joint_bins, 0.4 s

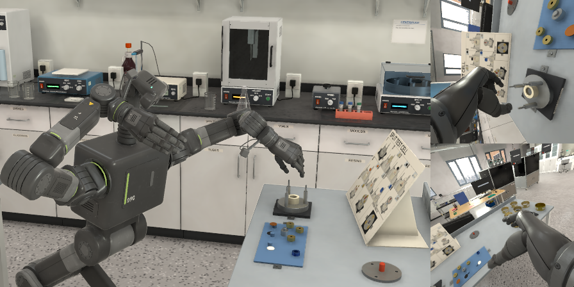R joints 143 56 -63 132 88 -95 129, 369 -139 373, 52 63 -58, 82 -56 13, 96, tips 15 -12 123, 21 106 124, 4 106 125, -13 107 122, -28 104 102. L joints 132 76 -99 128 61 -94 28, 450 399 140, 6 57 -82, -99 11 0, 30, tips 15 -16 125, 15 -77 126, 6 -43 74, -9 -40 66, -21 -39 58. Torso joints 171. Base. Camera 1323 -1306 819, -55 78 -29, 81 58 1

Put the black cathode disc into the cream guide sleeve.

128 128 128 128 128 128 128 255 128 128 128 128 128 128 128 128 128 128 128 128 128 128 128 128 128 128 128 128 128 128 151 128 144 128 128 110 128 128 128 128 128 128 128 128 128 128 128 128 128 128
